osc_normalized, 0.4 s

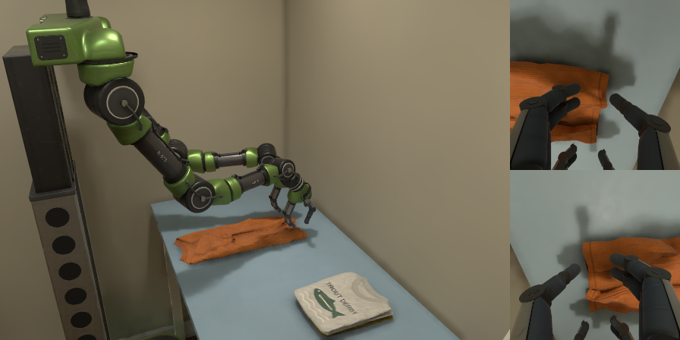R 669 -67 863, -1 0 -100, -100 -1 1, 42, tips 0 -30 146, 12 29 146, -12 30 147. L 671 67 864, 0 0 -100, 100 1 0, 42, tips 0 30 146, 12 -29 147, -12 -29 147. Base. Camera 45 -1369 1693, 31 87 -39, 94 -34 -3

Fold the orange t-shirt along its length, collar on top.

[-0.023, 0.015, -0.094, 0.001, -0.012, -0.014, 0.35, 0.000, 0.000, 0.000, 0.000, -0.006, 0.000, 0.000, -0.007, 0.000, -0.010, 0.006, -0.100, 0.014, 0.004, -0.014, 0.35, 0.000, 0.000, 0.000, 0.000, 0.000, 0.000, 0.000, 0.000, 0.000, 0.000, 0.000, 0.000]
